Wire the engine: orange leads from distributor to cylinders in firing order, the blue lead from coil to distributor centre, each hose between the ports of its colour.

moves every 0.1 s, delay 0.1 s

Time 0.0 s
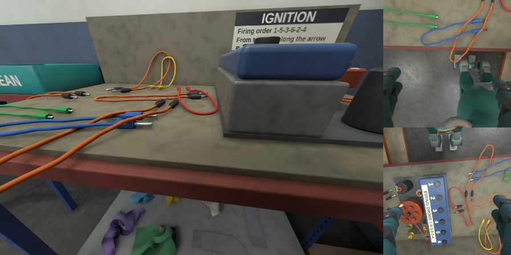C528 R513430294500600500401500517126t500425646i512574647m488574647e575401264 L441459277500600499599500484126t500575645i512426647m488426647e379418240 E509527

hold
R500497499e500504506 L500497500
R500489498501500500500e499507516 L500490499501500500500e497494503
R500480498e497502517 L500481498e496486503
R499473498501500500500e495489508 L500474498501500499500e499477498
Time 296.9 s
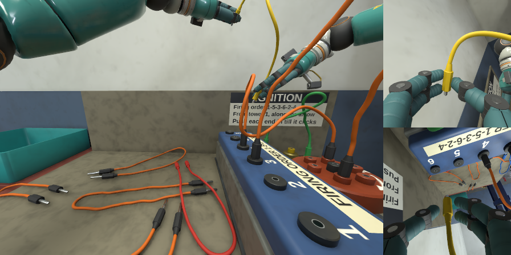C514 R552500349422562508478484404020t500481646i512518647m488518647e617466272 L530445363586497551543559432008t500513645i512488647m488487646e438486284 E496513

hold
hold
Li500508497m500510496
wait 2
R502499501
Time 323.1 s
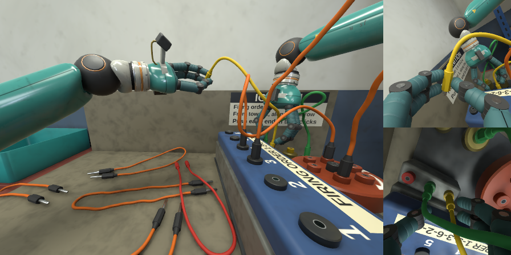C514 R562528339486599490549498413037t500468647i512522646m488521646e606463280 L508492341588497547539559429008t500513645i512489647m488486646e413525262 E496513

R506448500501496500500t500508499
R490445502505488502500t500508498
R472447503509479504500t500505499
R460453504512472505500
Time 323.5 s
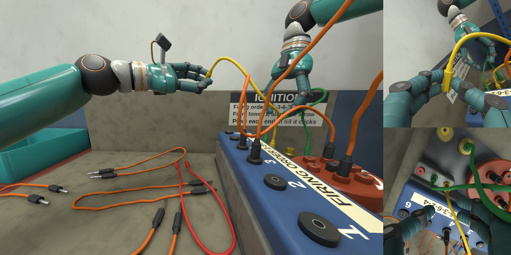C514 R562508340486599492556501417030t500475646i512522646m488521646e605456279 L508492341588497547539559429008t500513645i512489647m488486646e413525262 E496513

R453459505514468505500
R450462505515466504500e478485508
R448464505516465503500e476484507
R448465506517465502500
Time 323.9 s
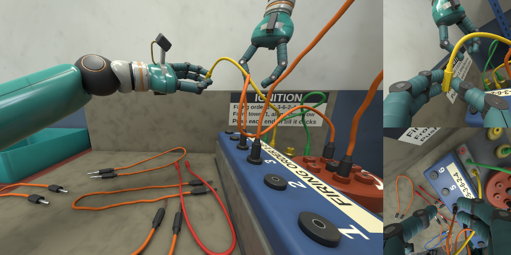C514 R543490342480598504586520452027t500477646i512522646m488521646e598450281 L508492341588497547539559429008t500513645i512489647m488486646e413525262 E496513

R450467506517467501500
R457472505516472500500
R465478503513477500500
R476484502509484500500
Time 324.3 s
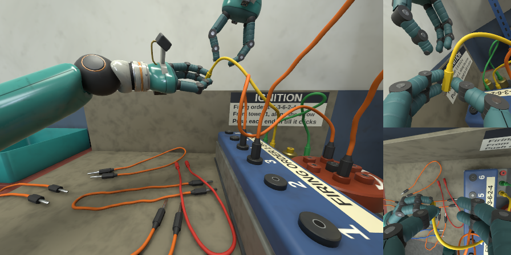C514 R520474345473595517596526508027t500477646i512522646m488521646e584444285 L508492341588497547539559429008t500513645i512489647m488486646e413525262 E496513

R486491502506491500500
R494496501503496500500
hold
hold
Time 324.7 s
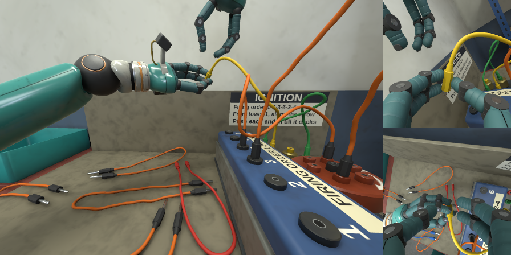C514 R514471345471594521595524521027t500477646i512522646m488521646e582443285 L508492341588497547539559429008t500513645i512489647m488486646e413525262 E496513

R500506496
R500513492
R500521488499500499500
R500525486
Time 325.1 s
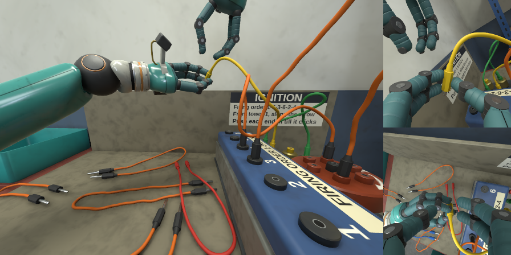C514 R514474344471593521595524521027t500477646i512522646m488521646e584444285 L508492341588497547539559429008t500513645i512489647m488486646e413525262 E496513

R498525488499501500500
R498521492
R497516497
R497512501
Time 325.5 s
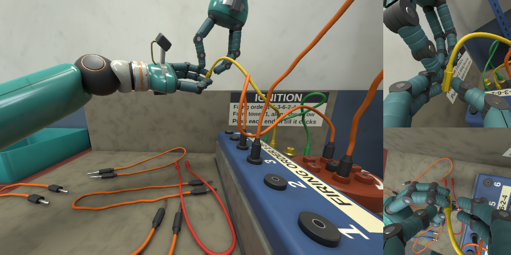C514 R513484339472594520595524520027t500477646i512522646m488521646e588448285 L508492341588497547539559429008t500513645i512489647m488486646e413525262 E496513

R498507502
hold
hold
hold
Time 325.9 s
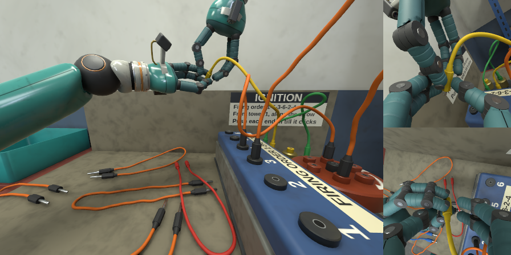C514 R513487339472594520595524520027t500477646i512522646m488521646e588449286 L508492341588497547539559429008t500513645i512489647m488486646e413525262 E496513

hold
R500500499t500505500i500496500m500496500
hold
Rt500505500i500495500m500496500
Rt500506500i500495500m500496500 Lt500491497m500510497
R500500500i500496500m500496500
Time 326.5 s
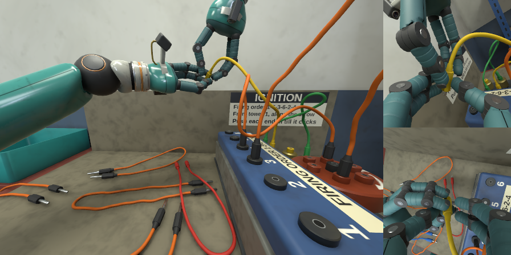C514 R513487339472594520595524520020t500481646i512518646m488518646e589449286 L508492341588497547539559429008t500513645i512489647m488486646e413525262 E496513

Rt500506499i500495500m500496500
Rt500507499i500495500m500495500
Ri500495500m500494500
Rt500506499i500495500
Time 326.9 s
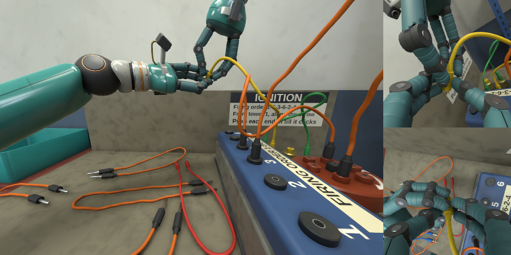C514 R513487339472594520595524520013t500485646i512513647m488516647e589449286 L508492341588497547539559429008t500513646i512489647m488487647e413525262 E496513

Rt500507499i500495500m500492499
Rt500505499i500494500m500491499
Rt500503499i500493499
Ri500493499m500490498
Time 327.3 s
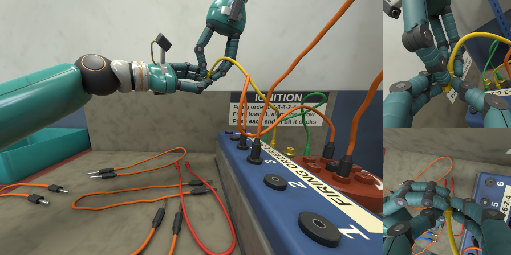C514 R513487339472594520595524520010t500486647i512511648m488515649e589449285 L508492341588497547539559429008t500513646i512489647m488487647e413525262 E496513

Rt500508497i500495497m500492496
R499500500500499499500t500517493i500489495m500487494
R498499500501496497500t500525488i500483491m500480490
R498498500503493495500t500529484i500479489m500475488
R498498500503494496500m500476488
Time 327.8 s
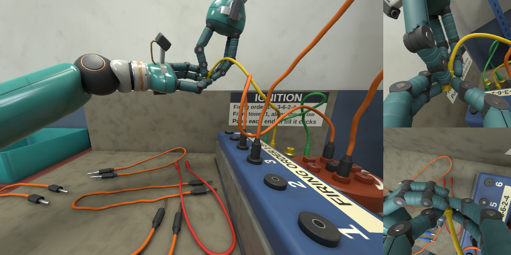C514 R513487339474594520595522523006t500489646i512510647m488513648e588449286 L508492341588497547539559429008t500513646i512489647m488487647e413525262 E496513

Rt500524486i500478489m500476488
Rt500521488i500477488
Li500511495m500509496
hold
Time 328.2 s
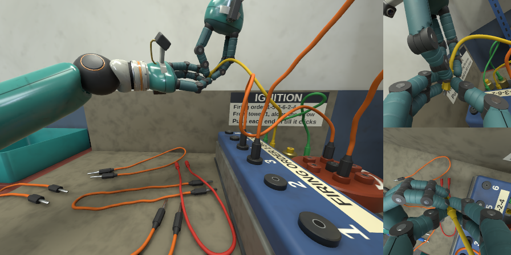C514 R513487339476595521594517528001t500492644i512510647m488512648e587448286 L507492341588497547540559430008t500513646i512488647m488487647e413525262 E496513

hold
L501501500501500500500t500495498i500506498m500505498
Lt500501500i500501500m500500501
L501501500500500500500t500502500i500499500m500498500
Lt500503500i500498500m500497500
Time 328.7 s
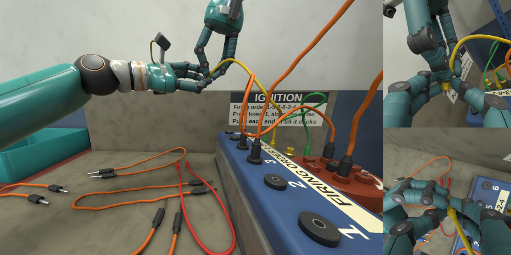C514 R513487339476595521594517528001t500492644i512509647m488512648e587448286 L507492341588496547540559430010t500513646i512486648m488486647e413525262 E496513

Lt500504500i500497499m500496499
L501501500t500509501i500493499m500493500
Lt500511501m500495500
Rt500519490i500479489m500480490 Lt500507500i500494498
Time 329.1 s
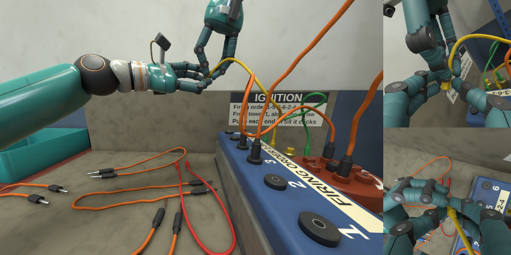C514 R512486339476595521594518528001t500492644i512509647m488511647e586448286 L508492341588496547539559430017t500516645i512482647m488482647e413525262 E496513

Rt500514493i500483491m500484492 Lt500502500i500498499
Li500500499
Li500501501
Ri500483492m500484493
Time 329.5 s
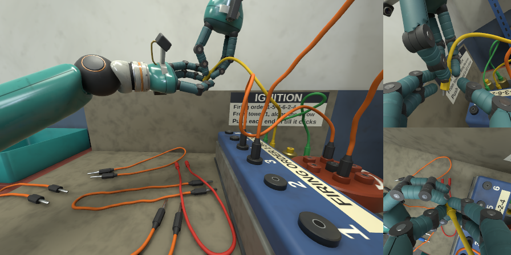C514 R512486339476595521594518528001t500492645i512509647m488511647e586448286 L508492341588496547539559430027t500523646i512478646m488479647e413525262 E496513

L495500497
L487501493i500501500
L481501490
L479501489
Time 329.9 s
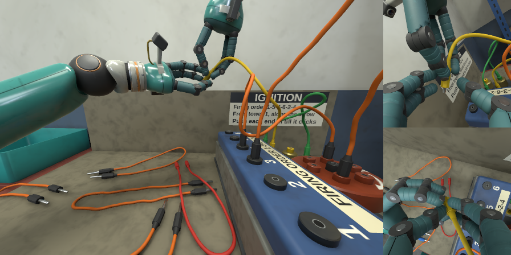C514 R512486339476595521594518528001t500492645i512509647m488511647e586448286 L505492340588496547539559430027t500522646i512478647m488479647e411526260 E496513

L484500492
L493500496
hold
hold
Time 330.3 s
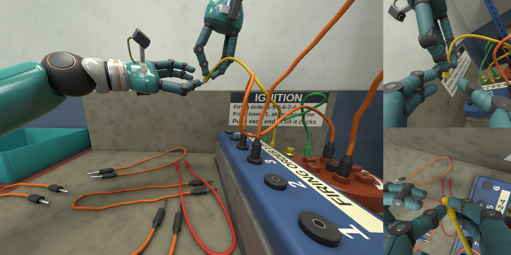C514 R512486339476595521594518528001t500492645i512509647m488511647e587448286 L499492336588496547540559430027t500522646i512479647m488479647e406527256 E496513

hold
hold
L492502498498500502500t500498500i500501500m500502500
L486503496497500503500t500499500m500501500
L489502497498500502500
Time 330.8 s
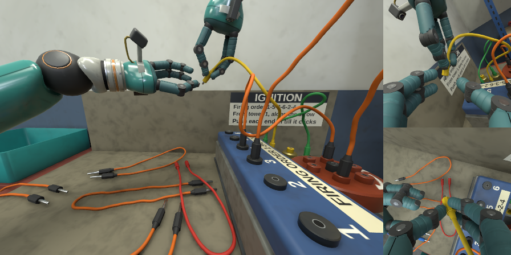C514 R512486339476595521594518528001t500492645i512509647m488511647e586448286 L496493336588499547538558428025t500521646i512479647m488480647e403526255 E496513

L496501499499500501500i500501500
hold
hold
hold
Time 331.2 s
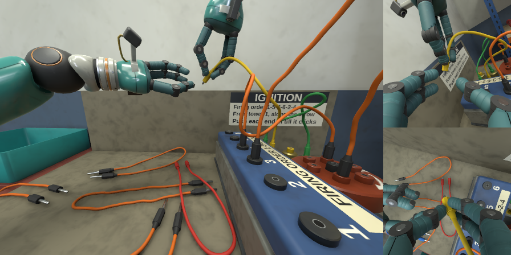C514 R512486339476595521594518528001t500492645i512509647m488511647e586448286 L495493335588501547538558428024t500521646i512480647m488480647e402525255 E496513

hold
L501499500
Ri500482491
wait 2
R507499502499499498500 L484508500491499508500
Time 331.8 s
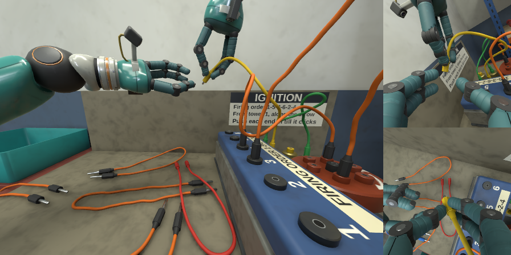C514 R512486339476595521594518528001t500492645i512509647m488511647e586448286 L495493335588501547538558428024t500521646i512480647m488480647e402525255 E496513

R516498506497497496500 L468516500481499517500
R527495510496494493500 L458520501475498522500
R538495514495492490500 L455524502472496525500
R549494517493491489500 L454524503471493528500
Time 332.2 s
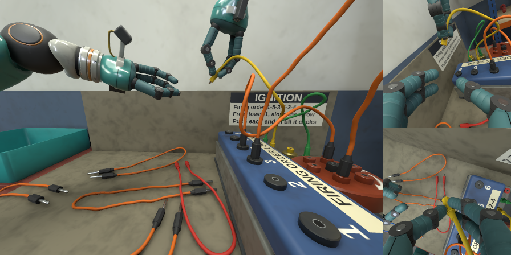C514 R519485341480597516594513532001t500492645i512509647m488511647e586448286 L484499335585528545529546416024t500521646i512480647m488480647e393513256 E496513

R554494517492490489500t500516493i500481490 L455523503472492529500
R556496514494490491500 L454523503473490529500
R555499511496490492500t500518491i500479489m500482492 L454525503474488529500
R555501508497490494500t500517491i500480489m500483492 L454526503476487530500
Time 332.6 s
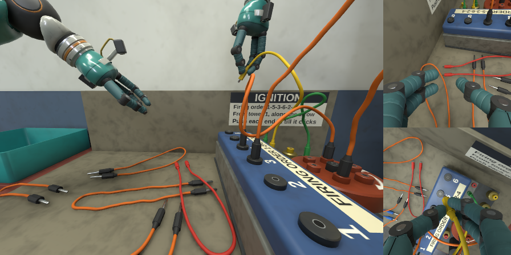C514 R542483348493600504589504544001t500491645i512509647m488511647e586447286 L463510336559574531526519405024t500521646i512480647m488480647e388493261 E496513

R554503506498491496500t500515493i500482491m500485494 L453528504478487531500
R553504504499491498500 L452532504481487530500
R552504503499492498500 L454535504484488528500
R550504502499492498500 L461536503489492519500
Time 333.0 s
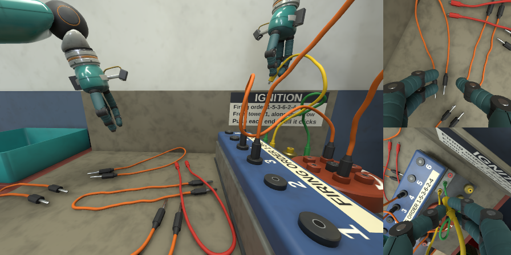C514 R565484350499600501583501556001t500491645i512509647m488511647e592448284 L442523336517598509541501409024t500521646i512480647m488480647e395483269 E496513

R548505502500492499500 L469534502495496510500
R546506501500493500500 L479527500
R545505501500493500500 L488517500
R545506503500492499500 L494509500
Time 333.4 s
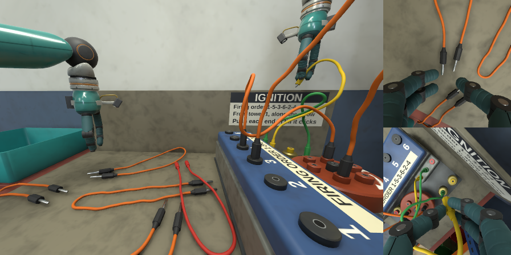C514 R586486351500600500576500565001t500491645i512509647m488510648e599450281 L427536337498600499548500412024t500521646i512480647m488480647e397486270 E496513

R538508505500491499500
R512507508500493500500
R485505511500495500500
R470503511
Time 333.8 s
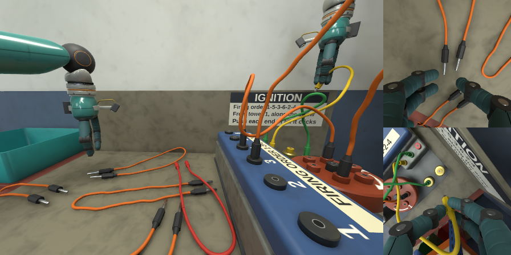C514 R600489353500600499568501573001t500491645i512509647m488510648e599452281 L426539337498600499548500412024t500521646i512480647m488480647e396487270 E496513

R468502508
R474501506
R482501504
R491500502
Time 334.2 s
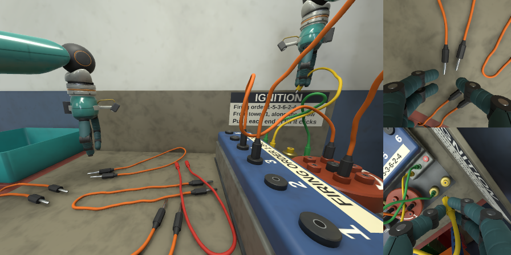C514 R588490356500600499566500575001t500491645i512509647m488510647e592452285 L426539337498600499548500412024t500521646i512480647m488480647e396487270 E496513

hold
hold
hold
R501502499500499496500 L502506502t500499500m500501500
